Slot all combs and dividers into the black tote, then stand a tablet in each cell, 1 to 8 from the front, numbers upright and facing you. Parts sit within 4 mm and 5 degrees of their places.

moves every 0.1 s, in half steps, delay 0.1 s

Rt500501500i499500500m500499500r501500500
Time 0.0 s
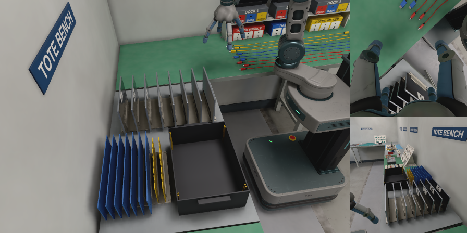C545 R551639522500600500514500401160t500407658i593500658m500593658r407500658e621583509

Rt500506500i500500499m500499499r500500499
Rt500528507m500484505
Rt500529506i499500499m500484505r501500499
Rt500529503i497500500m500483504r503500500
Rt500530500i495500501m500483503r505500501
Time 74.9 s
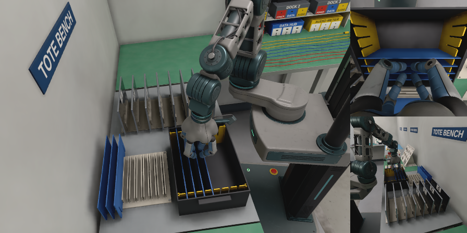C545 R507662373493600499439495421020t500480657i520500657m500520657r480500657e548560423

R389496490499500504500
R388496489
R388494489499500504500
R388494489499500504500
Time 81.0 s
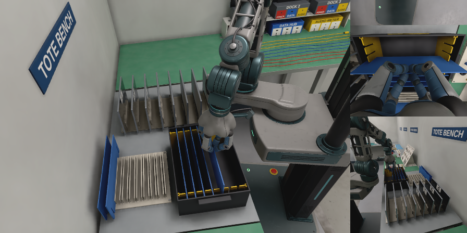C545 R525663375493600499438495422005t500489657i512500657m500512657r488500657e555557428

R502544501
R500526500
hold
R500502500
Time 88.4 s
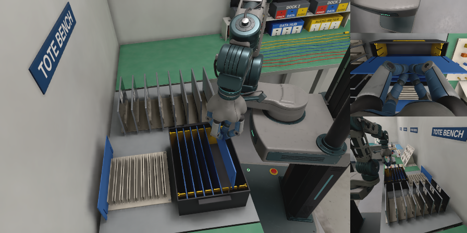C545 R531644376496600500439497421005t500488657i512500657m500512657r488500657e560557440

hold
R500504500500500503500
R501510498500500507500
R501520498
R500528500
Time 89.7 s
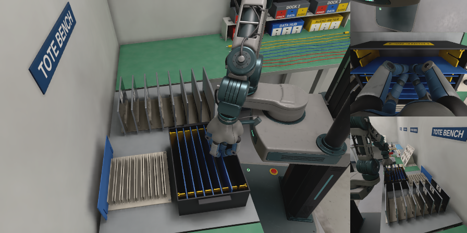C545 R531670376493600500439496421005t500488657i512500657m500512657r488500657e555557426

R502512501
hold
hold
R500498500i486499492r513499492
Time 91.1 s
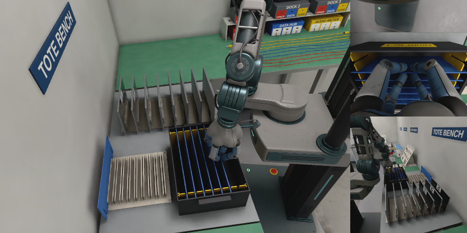C545 R531668376493600499439495421018t500482657i518500657m500518657r482500657e556557429

R445472495500502507500r499500500
R416486490500500507500
R397494490500500510500
R388496489498500513500
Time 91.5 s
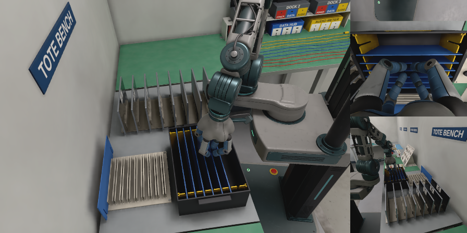C545 R518662374488599499439492421019t500481657i519500657m500519657r481500657e553557426

R386498488498500513500e463512469
R385498489498500513500
R387498491498500513500
R386496488497500515500
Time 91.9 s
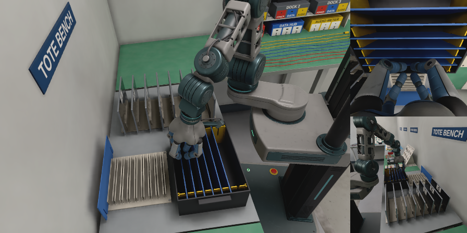C545 R493662372480598498440486422019t500481657i519500657m500519657r481500657e545560418

R387496486497498515500
R386496488498500513500
R386498488498500513500
R387498486498500513500
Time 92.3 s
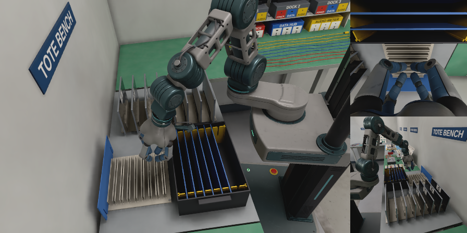C545 R469661369472596497441480422019t500481657i519500657m500519657r481500657e534565411

R387496486497500515500
R386496488497500515500
R389500487498498513500
R403508488498500513500
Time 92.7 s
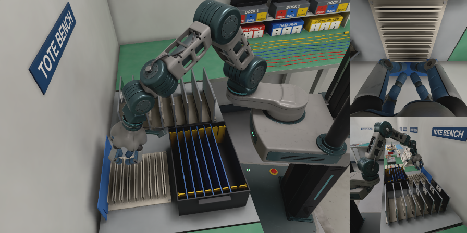C545 R445660367464593495443474422019t500481657i519500657m500519657r481500657e522572405

R422516489499500512500
R454528492
R478540497
R494544498
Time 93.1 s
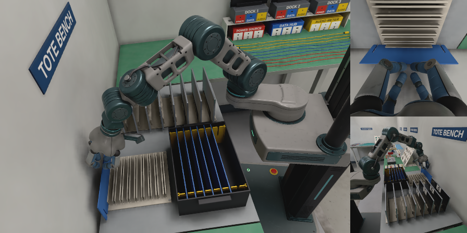C545 R431665366459591495445471422019t500481657i519500657m500519657r481500657e515578401

R500538497
R502524497499500502500
hold
hold
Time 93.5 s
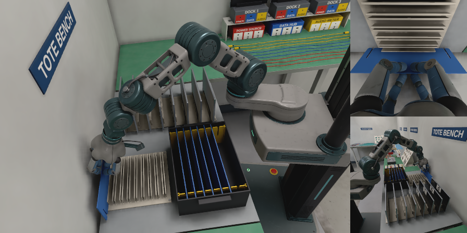C545 R431672365458591495445470422019t500481657i519500657m500519657r481500657e514580400

hold
R500502503t500504500i496500500m500495500r504500500
R499502504
Rt500504500i496500500m500495500
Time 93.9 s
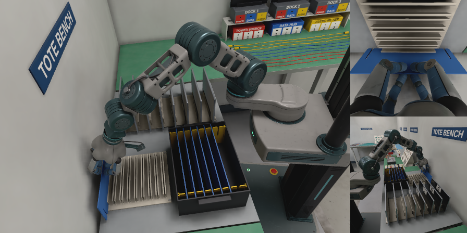C545 R431672365458591495445470422014t500484657i517500657m500516658r483500657e514580401

Rt500504500i496500500m500495500r504500500
Rt500499500i501500500m500500499r502500500
Rt500503498i495500497m500494496r505500497
Rt500507496i489500494m500488493r510500494
R500496500t500510495i485500492m500484492r514500492
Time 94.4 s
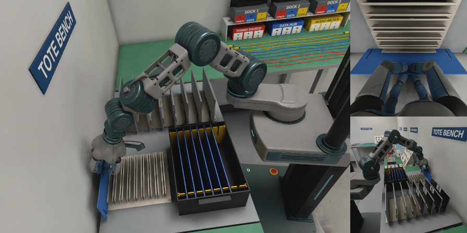C545 R431672366458591495445470422011t500485657i515500657m500514657r485500657e514580401

R502478501m500486493
R504456501500500500500r512500494
R520442502500500490500
R541438505502500480500
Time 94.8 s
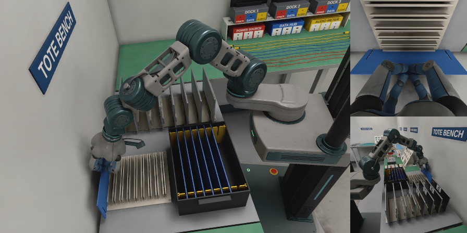C545 R432666366459591495445471422008t500486656i514500656m500513657r487500656e516577402

R564436506503498478500
R579434507502498480500
R587432508502500480500
R589434509504500481500
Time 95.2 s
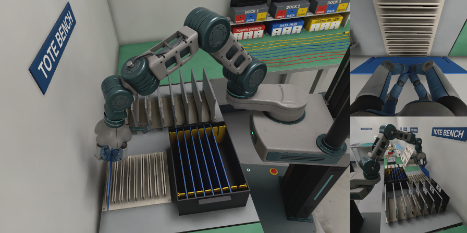C545 R446653367473596496442480421005t500487656i513500656m500512656r488500656e524569406

R593444507503500482500e550470530
R602458508502500484500
R607478512502500487500
R610494511
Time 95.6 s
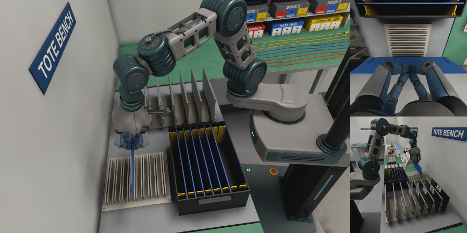C545 R466642369484599497440488421005t500487656i513500656m500512656r488500656e535562413

R612502511502500494500
R613502514500500493500
R611504513501500491500
R611504513
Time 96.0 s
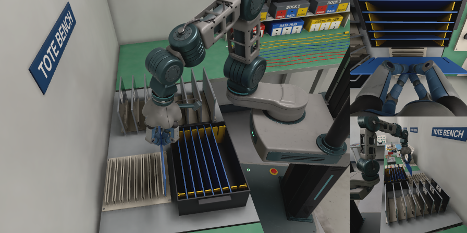C545 R489643372487599498439491421005t500487656i513500656m500512656r488500656e548558423

R612504511502500494500
R611504513500500493500
R611504513501498491500
R611504513501498491500
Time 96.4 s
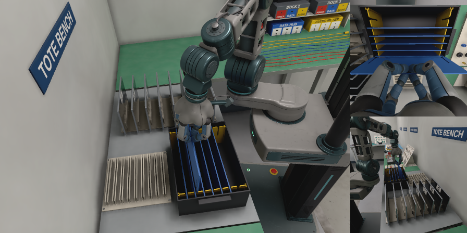C545 R512644374491600498439493421005t500487656i513500656m500512656r488500656e558557433

R608504510502500494500
R598504511502500494500
R575502509502500494500i488499493m501489494r510499494
R549502508i488499493m501489494r510499494
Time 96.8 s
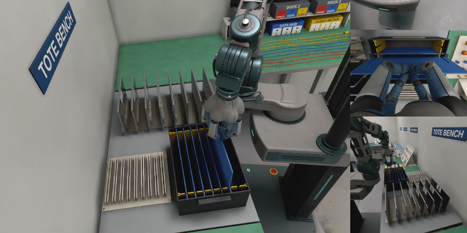C545 R534644376494600499439496421005t500487656i513500656m500512656r488500656e560558442

R525502503i488499493m501489494r510499494
R509500501i488499493m501489494r509499495
hold
R500500500500500497500i488499493m501489494r509499495
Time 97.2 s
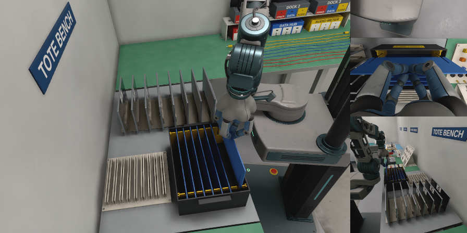C545 R538645377495600499439497421005t500487656i513500656m500512656r488500655e559558444

R500500500i488499493m501489494r509499495
Ri488499493m501489494r509499495
Ri488499493m501489494r509499495
R500504500i488499493m501489494r509499495
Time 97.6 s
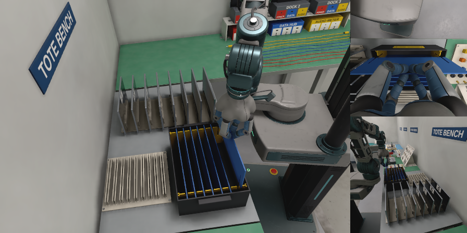C545 R538645377496600499439497421005t500487656i513500656m500512656r488500655e560558444

R498510499i488499493m501489494r509499495
R498522499i488499493m501489494r509499495
R500536500499502502500i488499493m501489494r509499495
R500556500i488499493m501490494r509499495
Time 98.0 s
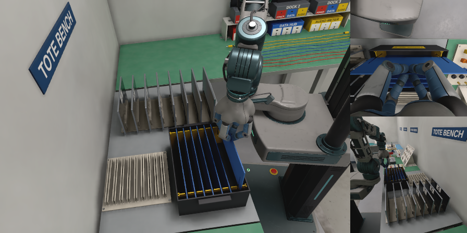C545 R538649377496600499439497421005t500487656i513500656m500512656r488500655e559558442

R500572500500500500500i488498493m501490494r509498495
R500582500i488498493m501490495r509498495
R500584500i488498493m501490495r509498495
R500564500i488498493m501490495r509498495e494504457
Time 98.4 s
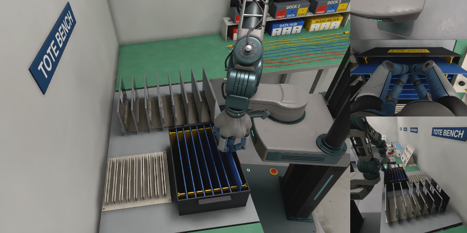C545 R538666377496600500438497421005t500487656i513500656m500512656r488500655e557557431

R500540500i488498493m502489495r509498495e495504472
R500518500i488498493m502489495r509498495e499502487
Ri488498493m502490495r509498495e501498496
Ri488498494m502490495r509498496e503500502
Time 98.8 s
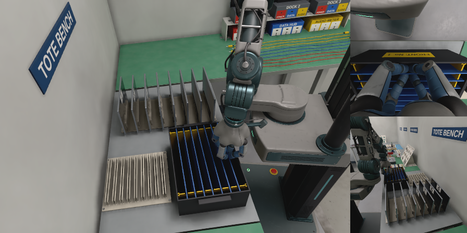C545 R538672377496600499439497421005t500487656i513500656m500512656r488500655e556557427

Ri488498493m502490494r509498495e503500502
Ri488498493m502490494r509498495
Ri487498493m502490495r509498495
Rt500506497i491499495m501492496r507499497
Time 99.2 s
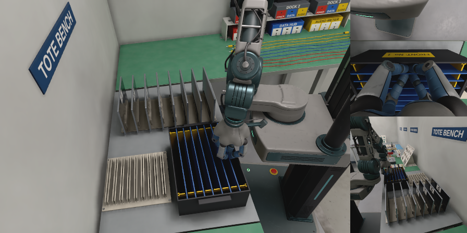C545 R538672377496600499439497421005t500487656i513500656m500512656r488500655e556557428

Rt500502499i497500499m500497499r502500499
R500502500t500499500i501500500m500501500r499500500
Rt500497500i503500500m500503500r497500500
Rt500497500
